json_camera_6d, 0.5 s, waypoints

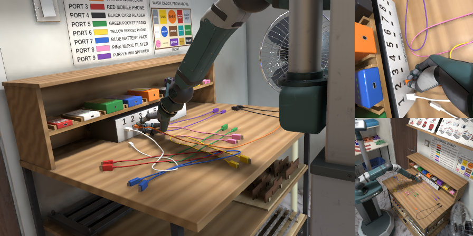R -127 25 1110, -90 18 39, 40 70 60, 1, tips 14 38 124, 23 52 125, 7 56 125. Base. Camera 1117, -8 -96 -25
{"arm": {"position": [-0.127, 0.025, 1.110], "rotation": [0.166, -0.695, 0.699, 0.401, 0.695, 0.597], "gripper": 0.001, "thumb": [0.014, 0.038, 0.124], "index": [0.023, 0.052, 0.125], "middle": [0.007, 0.056, 0.125]}, "base": [0.000, 0.000, 0.000]}

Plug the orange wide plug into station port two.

{"arm": {"position": [-0.134, 0.023, 1.115], "rotation": [0.142, -0.710, 0.690, 0.401, 0.678, 0.616], "gripper": 0.000, "thumb": [0.014, 0.060, 0.115], "index": [0.022, 0.047, 0.122], "middle": [0.005, 0.041, 0.118]}, "base": [0.000, 0.000, 0.000]}
